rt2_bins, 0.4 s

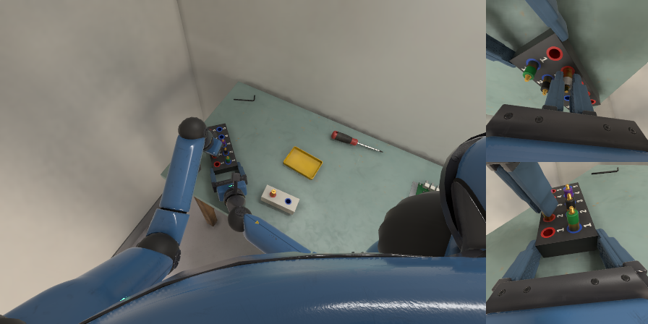R 496 -58 23, 94 0 -34, 0 -100 0, 90. L 558 -29 64, 24 -20 -95, 64 77 0, 15. Camera 94 -17 803, 47 -12 -87, -25 -97 0

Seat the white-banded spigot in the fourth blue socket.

0 128 128 128 128 128 128 38 130 127 162 128 128 128 235
